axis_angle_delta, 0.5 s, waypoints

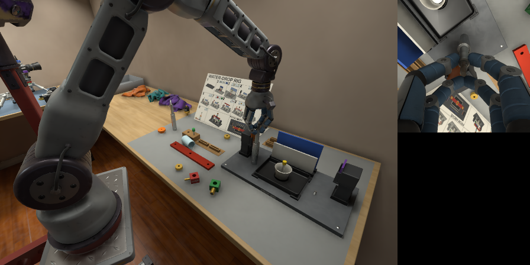R 897 75 940, 1 0 -100, -98 19 -1, 8, tips 19 -12 146, 18 13 146, -18 5 145, -18 -5 145. Base. Camera 489 -401 1291, 30 80 -52, 92 -38 -6

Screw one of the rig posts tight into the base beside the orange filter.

position: 1.3 -1.4 0.1; rotation: 0.01 0.00 -1.00 65.3; gripper: 0.0; thumb: -0.1 2.2 -1.2; index: 0.0 -3.2 -1.9; middle: 0.0 -2.8 -1.8; ring: 0.0 2.8 -1.8
base: 0.0 0.0 0.0
